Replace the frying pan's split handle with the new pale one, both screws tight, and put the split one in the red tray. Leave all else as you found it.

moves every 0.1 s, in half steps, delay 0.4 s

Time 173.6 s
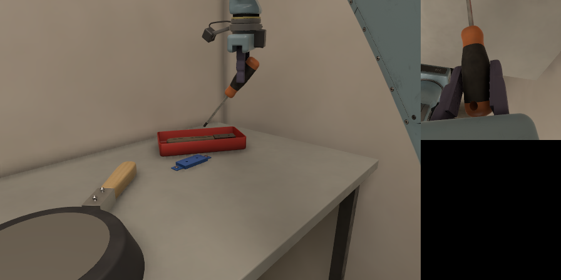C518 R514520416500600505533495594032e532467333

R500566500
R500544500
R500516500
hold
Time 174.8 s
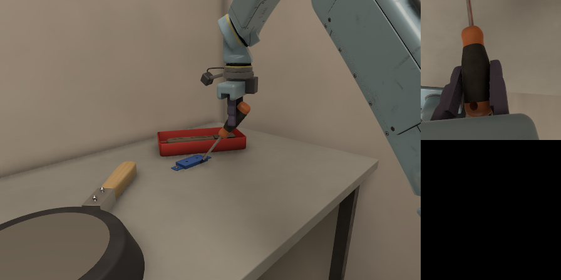C518 R510546417500600500542500591032e527473338

R469480515503500506500
R465480517503500506500
R465482517503500508500
R465484517504502507500
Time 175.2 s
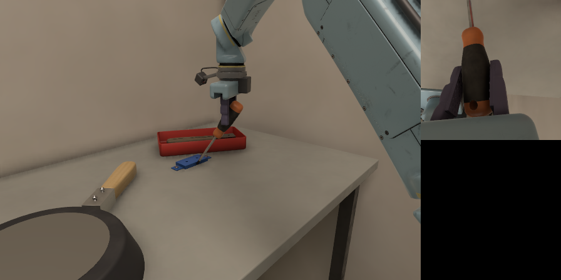C518 R507545419499600500542500591033e525475340

R464486518504502507500
R461488521504500507500
R462490520506500508500
R461494518506500508500
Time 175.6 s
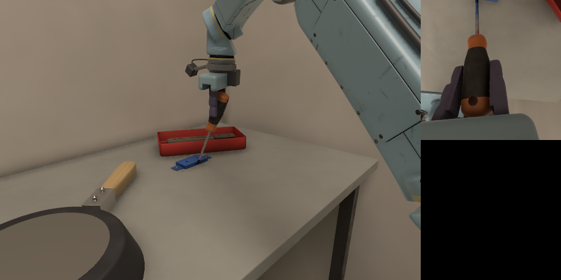C518 R500541422495600502542501591032e523477342

R464494518506500508500
R476498513
R493498504
R508496497
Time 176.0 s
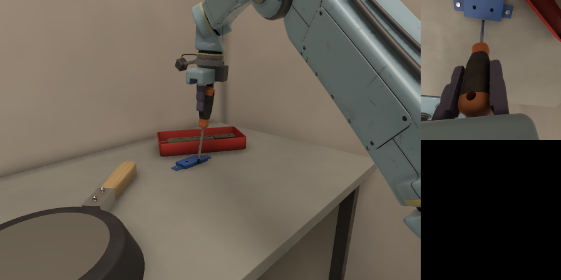C518 R492538425492600503542501591032e521481345

R521490492
R524476489
R518466492
R508476497
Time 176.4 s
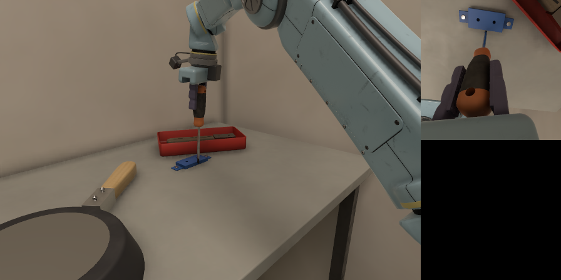C518 R488538427490599504542501591031e519483347

hold
hold
R501472499
R500444497500498500500
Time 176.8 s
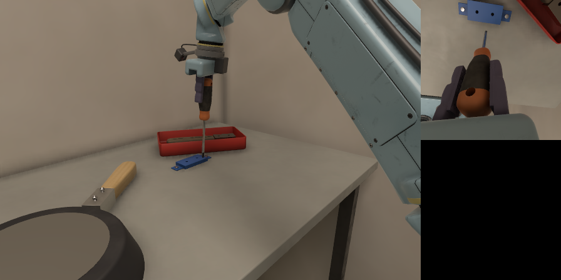C518 R492533425488599505542500591031e522479344

R496448493501484499500
R488468492503466497500
R483484486504448496500
R478494479507432496500
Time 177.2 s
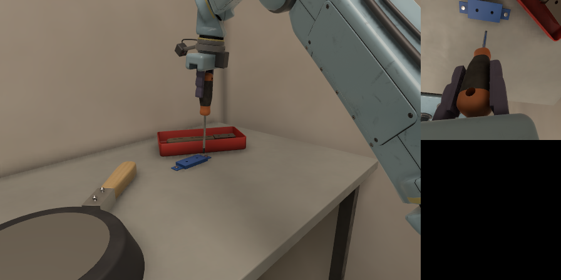C518 R492528425489599505542500591031e522479344

R475498474508418494500
R471498470508406491500
R469498471508402491500
R468500470507398493500
